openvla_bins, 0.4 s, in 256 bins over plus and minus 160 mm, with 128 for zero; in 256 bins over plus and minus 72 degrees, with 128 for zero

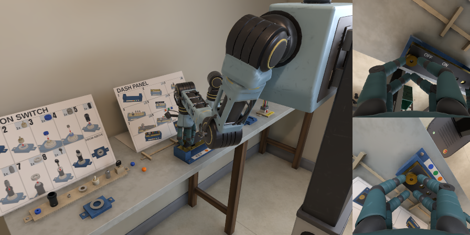R 155 37 1183, -7 90 43, 5 44 -90, 20, tips 18 -17 130, 19 19 130, -19 11 128, -19 -11 128. L 46 99 1055, 6 91 42, 33 -41 85, 19, tips 18 18 130, 19 -17 131, -19 -7 127, -19 5 127. Base. Camera 1454, 1 -90 -44

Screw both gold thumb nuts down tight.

132 124 137 127 199 163 9 128 130 127 128 125 127 128 125 127 128 131 127 121 132 121 128 200 163 7 128 127 129 128 129 129 128 128 128 128 128 128 128 128 128
